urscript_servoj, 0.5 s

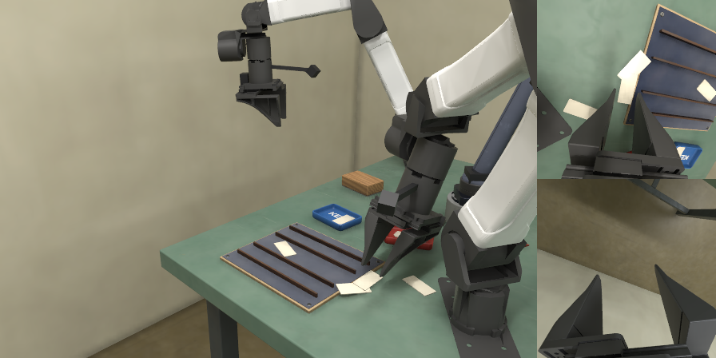R joints 0 28 72 83 90 2, 399 -296 915, -4 0 -100, 3 100 0, 75. L joints 67 -27 150 56 109 -57, 189 228 834, 30 12 -95, 81 -56 18, 29. Camera 237 858 1212, 16 -92 -37, -99 -16 -2
servoj([0.0053, 0.4812, 1.2582, 1.4448, 1.5656, 0.0365]) # right
rq_move(0) # right
servoj([1.1630, -0.4648, 2.6158, 0.9832, 1.9020, -0.9922]) # left
rq_move(155) # left

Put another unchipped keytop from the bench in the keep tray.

servoj([1.0662, -0.5166, 2.6912, 0.8787, 1.8400, -1.1091]) # left
